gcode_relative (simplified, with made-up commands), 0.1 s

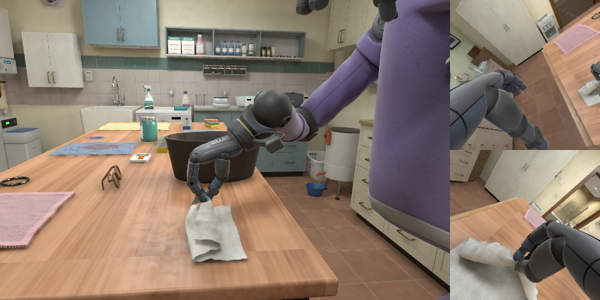R 493 -277 77, 18 -6 -98, 95 -26 19, 0, tips 17 27 105, 26 37 105, 7 37 105. L 411 -49 355, 0 0 -100, -100 0 0, 83, tips 17 11 104, 26 -92 107, 7 -92 107. Camera 647 181 274, -39 -89 -23, -92 40 2

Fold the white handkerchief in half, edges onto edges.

G4 P0
